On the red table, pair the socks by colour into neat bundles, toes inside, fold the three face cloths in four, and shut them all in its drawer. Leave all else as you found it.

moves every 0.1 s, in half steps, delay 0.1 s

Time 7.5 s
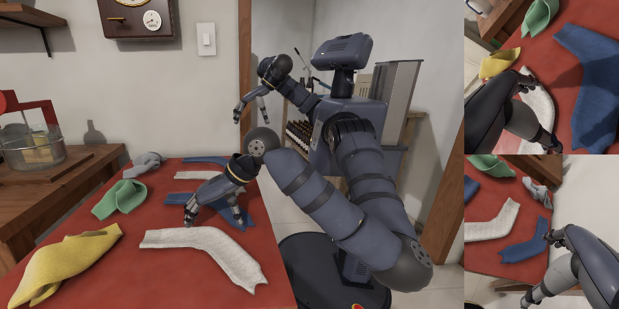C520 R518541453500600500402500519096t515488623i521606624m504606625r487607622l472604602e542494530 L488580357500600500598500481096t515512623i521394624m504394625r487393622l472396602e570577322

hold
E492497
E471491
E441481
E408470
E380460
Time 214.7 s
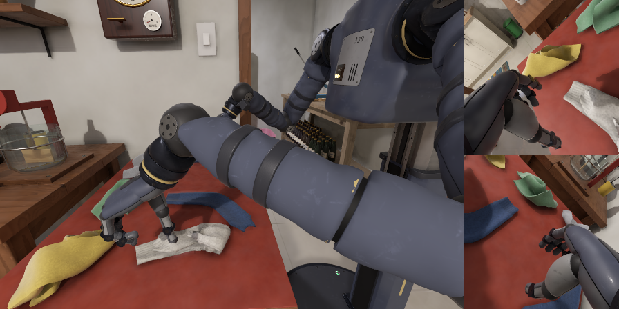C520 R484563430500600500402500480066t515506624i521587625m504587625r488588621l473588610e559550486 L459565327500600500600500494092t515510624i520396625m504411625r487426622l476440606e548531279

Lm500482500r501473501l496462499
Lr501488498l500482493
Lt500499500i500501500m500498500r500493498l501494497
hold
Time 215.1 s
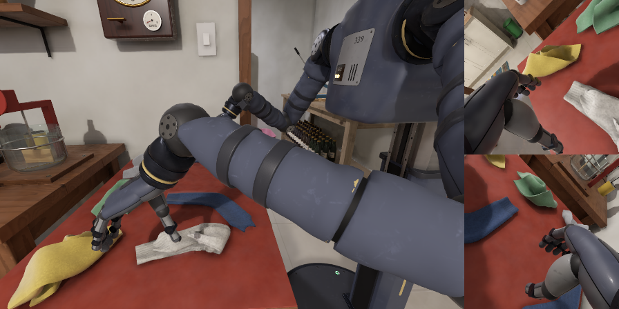C520 R484563430500600500402500480066t515506624i521587625m504587625r488588621l473588610e559550486 L459565327500600500600500494096t515512623i521395624m504394625r488395622l472397603e548531279

L498500502500498500500t500497501i500504501m500504500r500502499l500501501
L494500506500494500500t500497501i500503501m500504500r500503500
L493500510500492500500t500493501i500507501r500504500
L493502510500492500500m500505500r500505500l500504502
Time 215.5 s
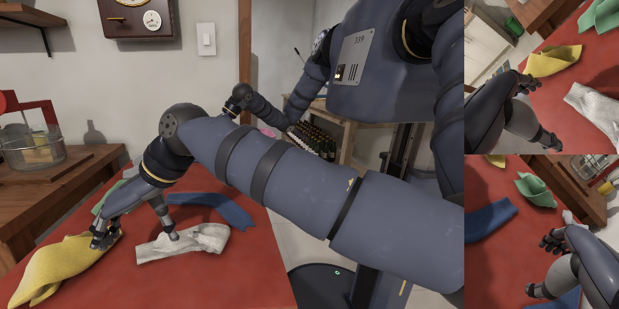C520 R484563430500600500402500480066t515506624i521587625m504587625r488588621l473588610e559550486 L458565329500600500600500497094t515507624i521399625m504398625r488398621l472399604e546531281

L493504512500492500500t500495500i500505500m500505500r500505500l500504502
L491504513500490500500t499496500i500504500m500505500r500506500l500504502
L491504513498490500500t499495500i500504500m500505500r500506500l500505502
L493506512498490500500t500495500i500505500m500505500r500506500l500505502
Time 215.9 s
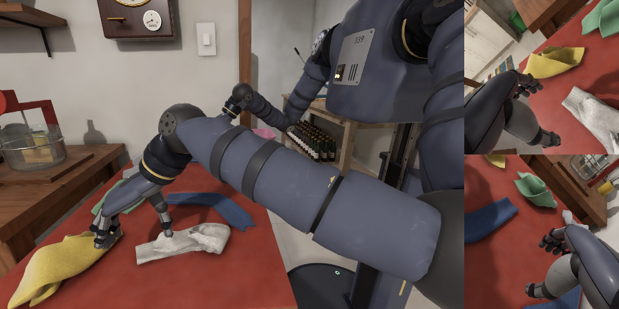C520 R484563430500600500402500480066t515506624i521587625m504587625r488588621l473588610e559550486 L456566331500600500600500504081t515501624i521406626m504404625r488405621l472405607e544533285

L493506512500490500500t500496500i500504500m500508500r500506500
L493508512500488500500t500496500i500504500m500505500r500506500l500505501
L493508510500488500500t500496500i500505500m500508500r500505500l500507501
L493510512500490500500t500496500m500505500r500505500
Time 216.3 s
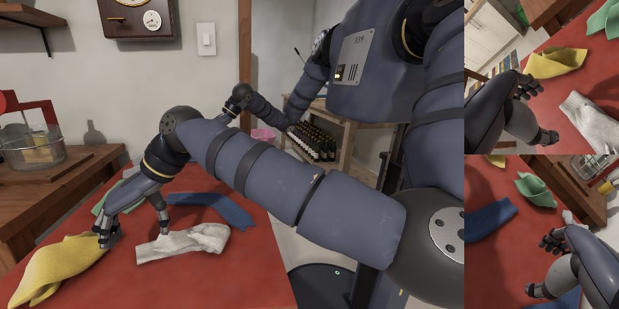C520 R484563430500600500402500480066t515506624i521587625m504587625r488588621l473588610e559550486 L454568334500600500599500512069t515496624i521412625m504411625r488412621l472412609e542535289

L493510510500490500500t500492500i500505500m500505500r500505500l500506500
L493512512500490500500t500496500i500505500m500505500r500505500
L493512512500490500500t500493500i500505500m500505500r500505500l500505500
L493510512500490500500t500496500i500505500m500505500r500505500e491502515
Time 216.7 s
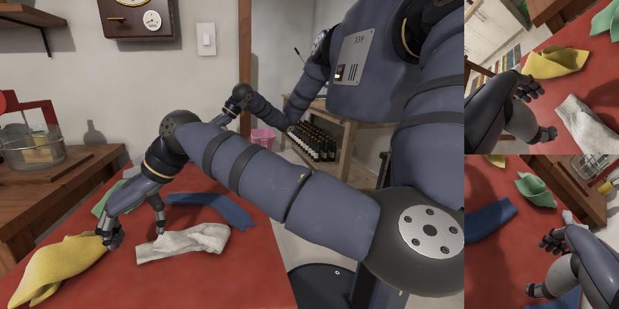C520 R484563430500600500402500480066t515506624i521587625m504587625r488588621l473588610e559550486 L453570336501600500598499519057t515490624i521418625m504418625r488418621l472419609e540537293

L495512510500490500500t500492500i500505500m500505500r500505500l500505500
L495512510500490500500t500496500i500505500m500505500r500505500
L495514512500490500500t500493500i500505500m500505500r500505500l500505500
L493516512498488502500t500496500i500505500m500505500r500505500l500504500
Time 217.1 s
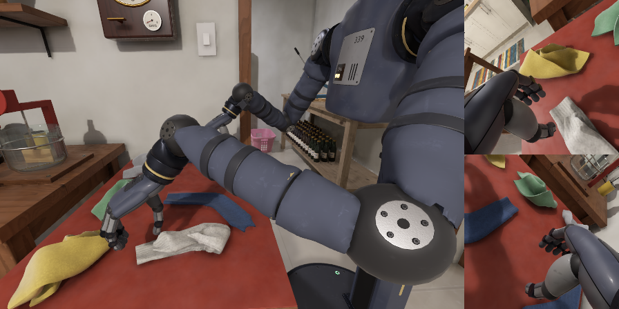C520 R484563430500600500402500480066t515506624i521587625m504587625r488588621l473588610e559549486 L451573339501600500596499527044t515483625i521424625m504424625r488424621l472424609e538538296

L493518514500488502500t500496500i500505500m500505500r500505500l500505500
L495522512500488500500t500496500i500505500m500505500r499505500
L495524510500490500500t500496500i500505500m500504500
L496528506500494500500i500502500m500501500r500502500
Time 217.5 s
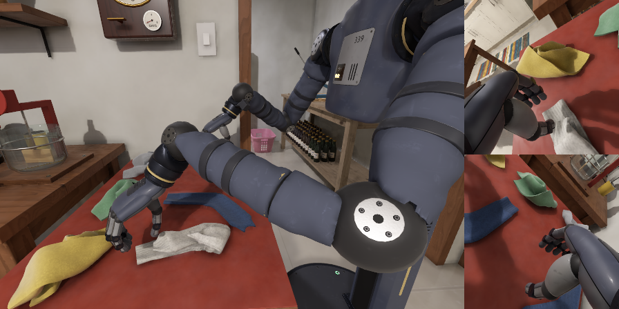C520 R484563431500600500402500480066t515506624i521587625m504587625r488588621l473588610e559549486 L450577341500600500594500535033t515478625i521430626m504430625r487430621l472429609e537540301

L498528504500496500500t500493498i500504499m500502499
L500526502t500498500i500502500m500501500
L502522500i501500500
L502518500
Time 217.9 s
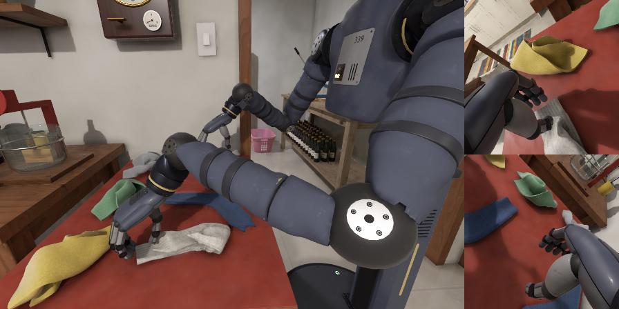C520 R484563431500600500402500480066t515506624i521587625m504587625r488588621l473588610e559549486 L450583342500600500593500537027t515474624i521433625m504432625r488431621l472429609e538541303

L500510500t500501500i500499500
hold
L500500500
L500500500
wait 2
L500502500
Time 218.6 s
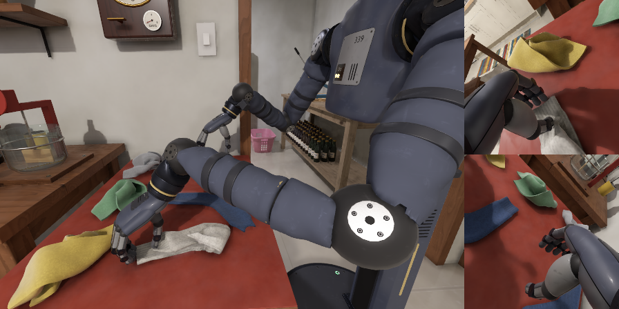C520 R484563430500600500402500480066t515506624i521587625m504587625r488588621l473588610e559549486 L450584342500600500593500537029t515475624i521432625m504432625r488431621l472429609e538542303

L500506500
L500508500
L500506500
L500506500
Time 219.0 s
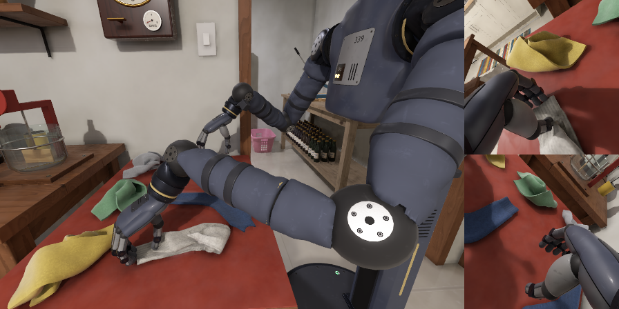C520 R484563430500600500402500480066t515506624i521587625m504587625r488588621l473588610e559549486 L450585342500600500593500537029t515475624i521432625m504432625r488431621l472429609e539542303

L500508500
L502508500
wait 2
L500508498
hold
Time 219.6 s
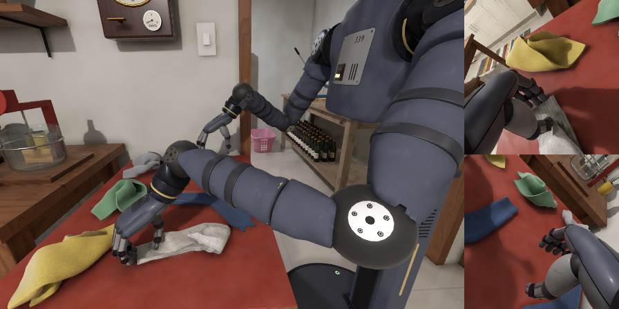C520 R484563431500600500402500480066t515506624i521587625m504587625r488588621l473588610e559549486 L450586342500600500593500537028t515475624i521432625m504432625r488431621l472429609e539542303

Lt501500501
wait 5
Lt502501500
L502510500t501496499i500501500m500501500r500506500l501506500
Lt501492498i500503499m500502499
L504508502t501486497i500506499m500503499
L504508500t502483496i500508498m500504499l500502500
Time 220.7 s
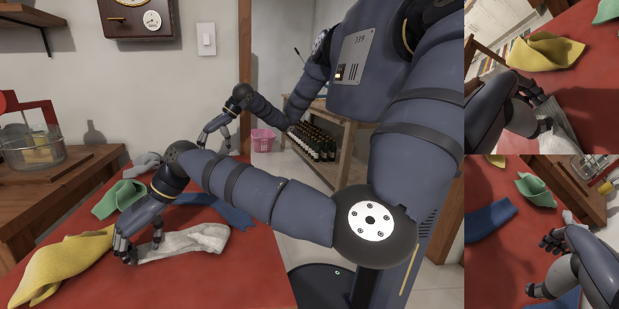C520 R484563431500600500402500480066t515506624i521587625m504587625r488588621l473588610e559549486 L450586342500600500593500537023t515471624i521433625m504433625r488436621l473434609e539542303

L504508500
L504506500t501492498i500505499m500503500r500501500l500502500
L504504502t500495499m500503500r500502500l500503500
L506506502i500503500r500503500
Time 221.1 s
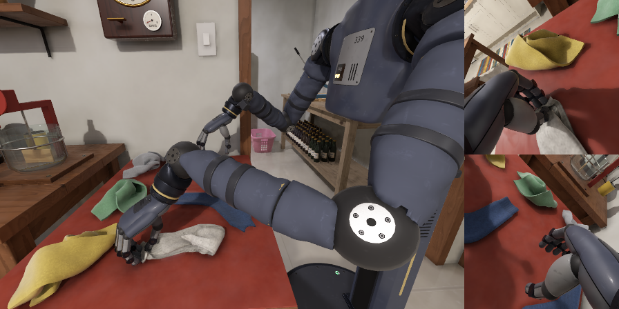C520 R484563430500600500402500480066t515506624i521587625m504587625r488588621l473588610e559549486 L451586342500600500593500537004t516457620i521440624m504437624r488437621l473436609e539543303

L506508502t500496499i500504499m500503499r500503500l500503500
L506508502t500496499i500505499m500503500r500503500
L506508502l500502500
L506510502t500496499i500506499m500502500r500502500
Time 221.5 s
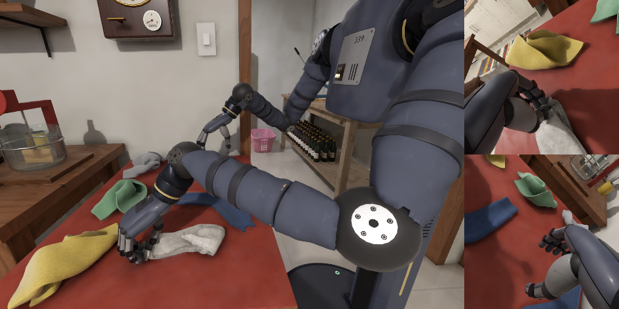C520 R484563431500600500402500480066t515506624i521587625m504587625r488588621l473588610e559549486 L451586342499600500593501537000t516455620i521440624m504440624r488441621l472439609e540543303

L506510502t501495498m500503499r500502500l500502500
L506510502
L506510502i499507498
Lr500501500l500501500
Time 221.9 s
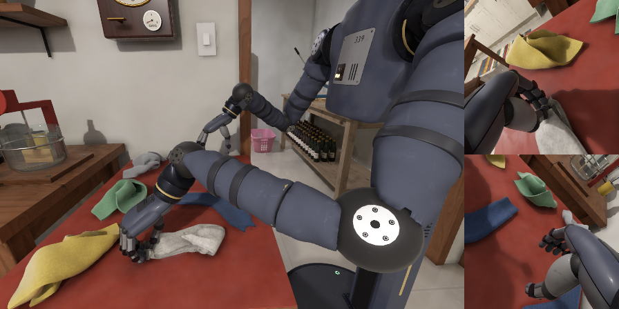C520 R484563431500600500402500480066t515506624i521587625m504587625r488588621l473588610e559549486 L452586343499600500593501537000t516455620i521441624m504441624r488443621l472441609e540543303

hold
hold
L504512500
Lt501494498
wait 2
Li500507498m500502499
Lr500501500
hold
Ll500501500
hold
L504508500
L506504500
L508496500
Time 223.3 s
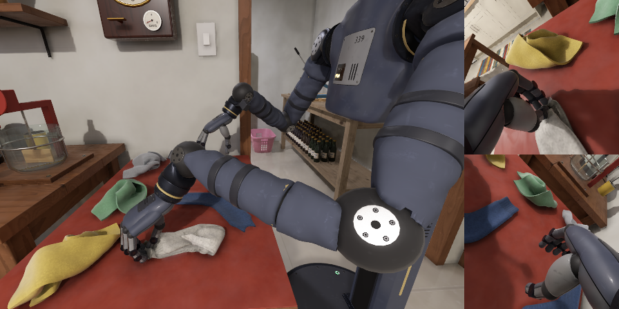C520 R484563431500600500402500480066t515506624i521587625m504587625r488588621l473588610e559549486 L452586343499600500593501537000t516455621i521441625m504442624r488445621l472443609e540543303

L508484502
L508474502m500502500
L508470502m500502500
L508474502
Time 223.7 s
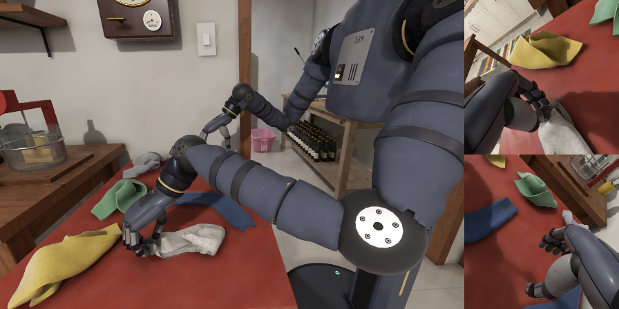C520 R484563431500600500402500480066t515506624i521587625m504587625r488588621l473588610e559549486 L454582343500600500593500537000t516455621i521441625m504442624r488445621l472443609e540543302

L504482502t501493498i500507498
L502490500
Li500508498r500501500
L500498500m500503499l500501500
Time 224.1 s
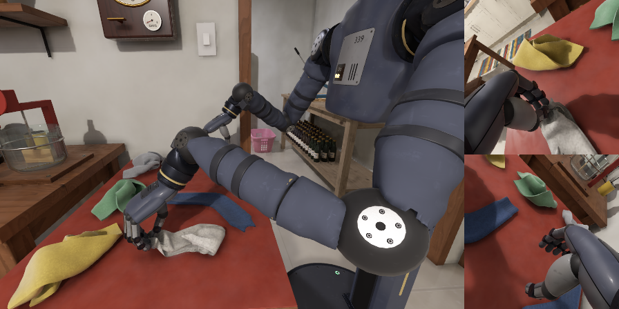C520 R484563430500600500402500480066t515506624i521587625m504587625r488588621l473588610e559549486 L455579343500600500593500537000t516455621i521441625m504443624r488445621l472443609e540542301

Lt500493497i499509497
Lt500492497r500501500
Ll500501500
L502498500
L504494500m500503499
L506488502498500504500
L510480503496502506500
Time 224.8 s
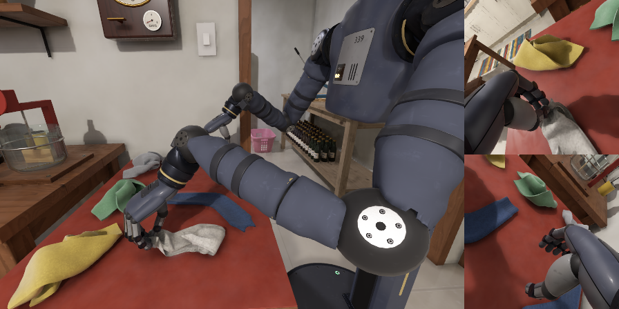C520 R484563430500600500402500480066t515506624i521587625m504587625r488588621l473588610e559549486 L455578343500600500593500537000t516455622i521441625m504444624r488446621l472445609e540542301

L514474505496502508500
L518472505497502510500t501491497r500501500
L522472505497504510500
L524476507497504510500
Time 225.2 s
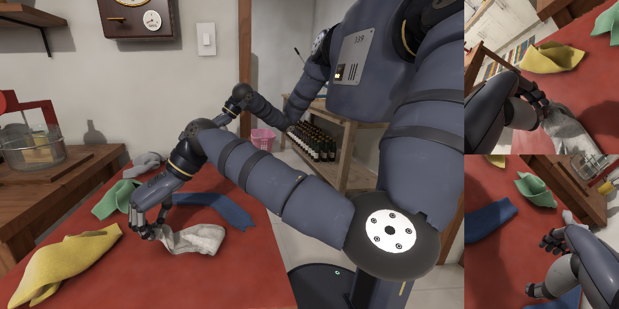C520 R484563431500600500402500480066t515506624i521587625m504587625r488588621l473588610e559549486 L458573344493600497593508535000t516455622i521441625m504444624r488447621l472445609e543543299

L524478507495506512500i500510497l500501500
L529482508495506512500
L531484508495508514500t501491496e521500477
L534486508495510516500m500503499
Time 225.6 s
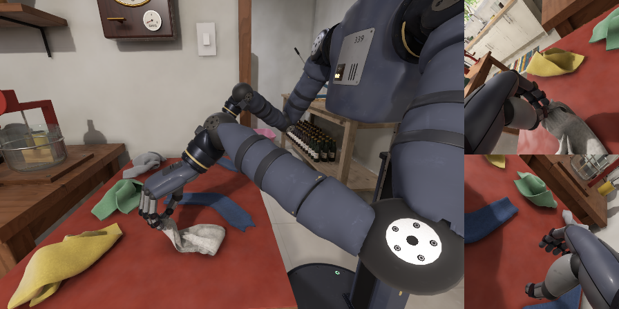C520 R484563431500600500402500480066t515506624i521587625m504587625r488588621l473588610e559549486 L463568346484599494594517531000t516455622i522441626m504444624r488447621l472445609e547543295

L536488508495512516500r500501500
L536490508497512514500
L536494506497512516500
L536498506497512516500
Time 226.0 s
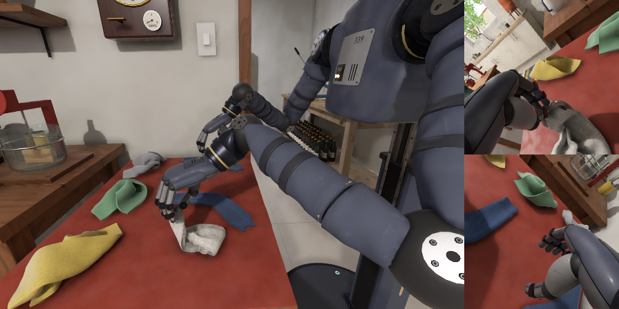C520 R484563430500600500402500480066t515506624i521587625m504587625r488588621l473588610e559549486 L470565347472596493593529522000t516455622i522442625m504444624r488448621l472445609e554543290

L536504506497512516500
L536508504497510518500
L536514502497510518500
L536520502497510518500e541494476
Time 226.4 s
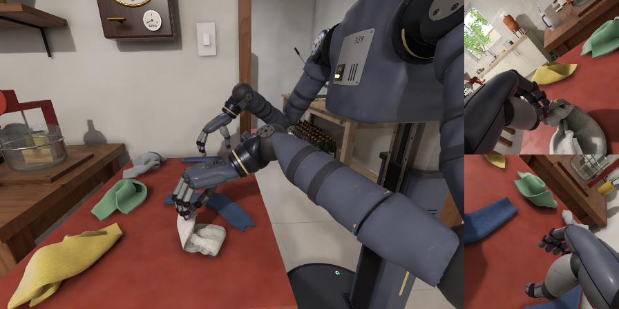C520 R484563430500600500402500480066t515506624i521587625m504587625r488588621l473588610e559549486 L478566348459591494590542514000t516455622i522442626m504444624r488448621l472445609e563544285

L532522502497510516500
L530522502499510514500
L528524502499508512500
L526526501499508512500
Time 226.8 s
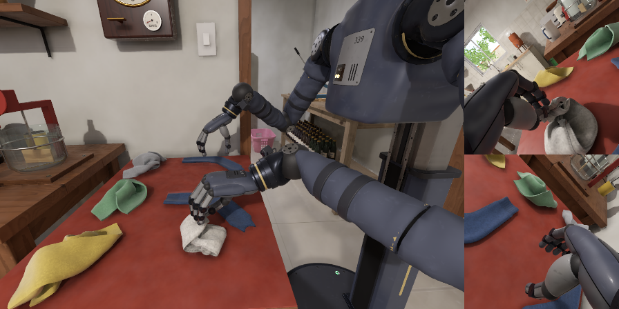C520 R484563430500600500402500480066t515506624i521587625m504587625r488588621l473588610e559549486 L484570349448585496585552507000t516455622i522442626m504444624r488448621l472445609e571542281

L522528501499506510500m501503499
L516526499500506508500
L512522499500504506500
L508516500
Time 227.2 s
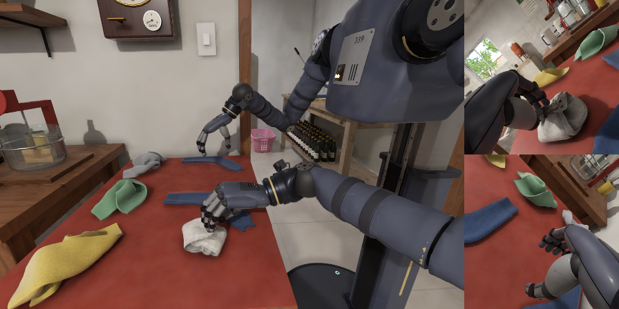C520 R484563430500600500402500480066t515506624i521587625m504587625r488588621l473588610e559549486 L488576349442582498582558502000t516455622i522442626m504444625r488448621l472446609e576542279

hold
L502502500500502500500
hold
hold
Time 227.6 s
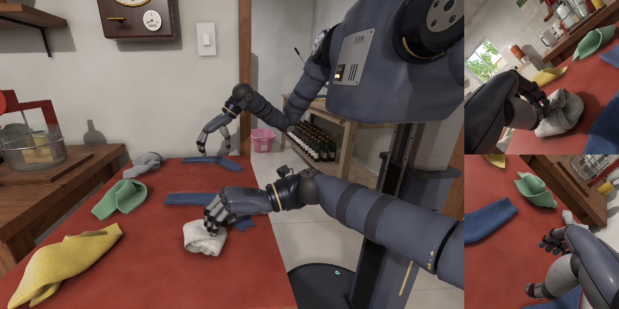C520 R484563431500600500402500480066t515506624i521587625m504587625r488588621l473588610e559549486 L489577349442581498581559501000t516455622i522442626m504444625r488448621l472446609e576542279

hold
hold
L500502500500498500500
L500506502
L502510504500498498500
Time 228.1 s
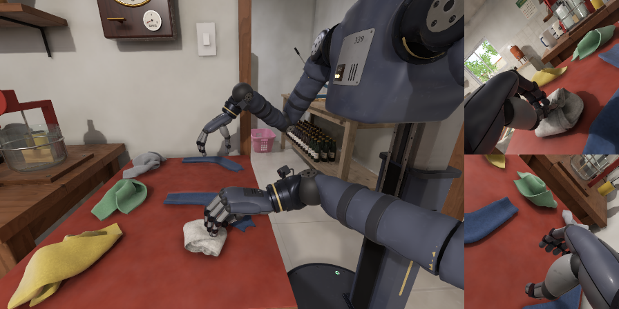C520 R484563430500600500402500480066t515506624i521587625m504587625r488588621l473588610e559549486 L489578349442581498581558502000t516455622i522442626m504444625r488448621l472446609e577543280

L502512506500496496500
L502512506
L504512506500496498500
L504510504500496498500
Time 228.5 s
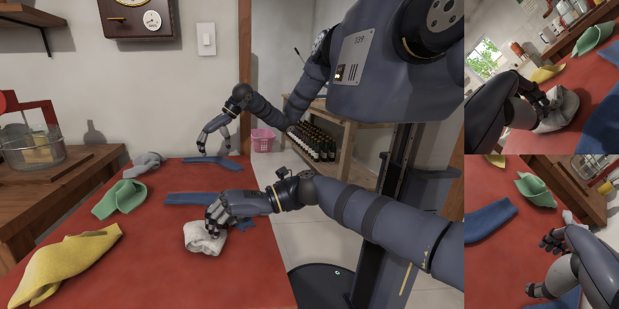C520 R484563431500600500402500480066t515506624i521587625m504587625r488588621l473588610e559549486 L489580350443582497582557504000t516455622i522442626m504444625r488448621l472446609e577545282

L502508502
hold
hold
hold
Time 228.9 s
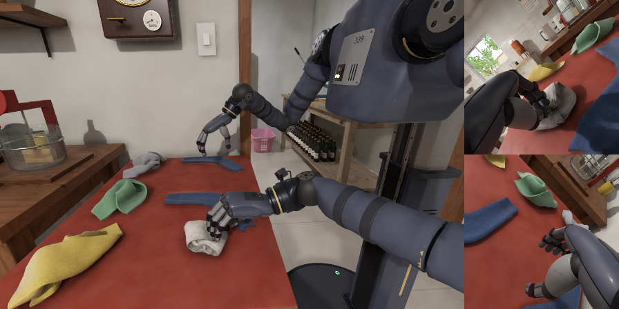C520 R484563430500600500402500480066t515506624i521587625m504587625r488588621l473588610e559549486 L490582350444583496582556505000t516455622i522442625m504444625r488448621l472446609e577545283

L502500502t500492497r500499500
Lt499500500i499505499m500500499r500496500l500497500
L504500500t499508502i499501500m500497501r500493500l500494500
Lt499512502i499497500m500495501r500492500l500493500
L502500500t499513502i499495500m500494501r500493500l500493500
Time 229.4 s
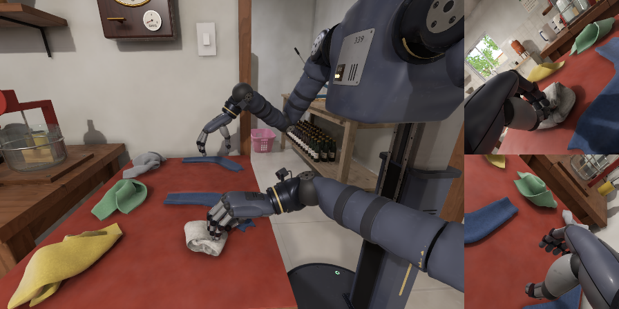C520 R484563430500600500402500480066t515506624i521587625m504587625r488588621l473588610e559549486 L491582350444583496582556505004t515461623i521442625m504442625r488442621l472440609e577545283

L502500502t500508501i500496500m500496500
L504500502t500505500i500496500m500496500r500496500l501495500
L504500500t500504500i500497500m500497500r500496500
L504500500t500506500i500496500m500496500r500496500l500495500
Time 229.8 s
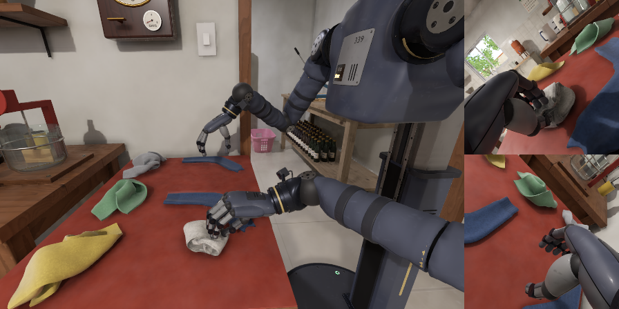C520 R484563431500600500402500480066t515506624i521587625m504587625r488588621l473588610e559549486 L491582350444583496582556505017t515469624i521437625m504437625r488437621l472435609e578545283

Lt500504500i500497500l500497500
hold
hold
hold
L504492500502500496500t500501500i500499500m500498500r500498500l500498500
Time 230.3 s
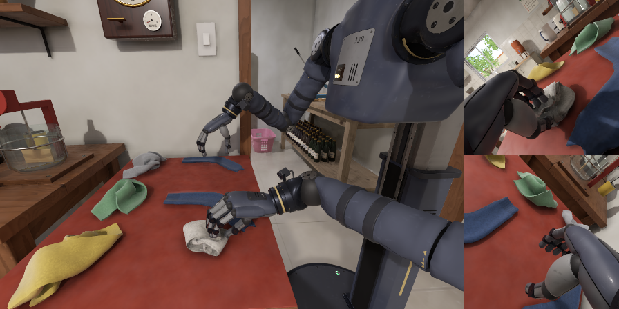C520 R484563430500600500402500480066t515506624i521587625m504587625r488588621l473588610e559549486 L492582350444583496582556505024t515473624i521434625m504434625r488434621l473431609e578545283

L508484500502500492500t500504500i500495500m500495500r500495500l500495500
L514470497501502486500t500505500e487482481
L518460493501504478500i500496500m500496500r500496500
L513460489501508474500t500505500i500496500m500496500r500496500l500496500
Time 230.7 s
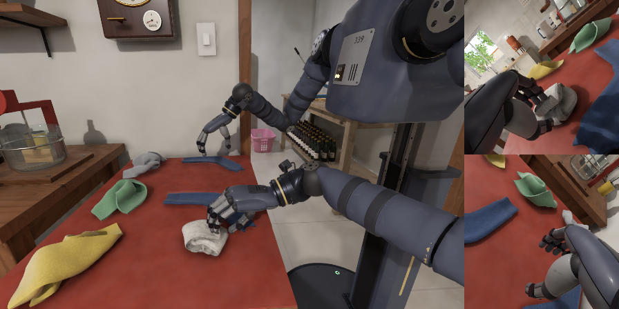C520 R484563431500600500402500480066t515506624i521587625m504587625r488588621l473588610e559549486 L495576350453588497588548504033t515477624i521429625m504429625r488429621l473427609e576542279

L505464486500510472500i500496500m500496500r500496500l500496500
L499468478500512470500t500504500i500496500m500496500r500496500l500495500
L496472472498516470500t500504500i500497500m500497500r500496500
L496476462498518472500t500504500i500497500m500497500r500497500l500497500
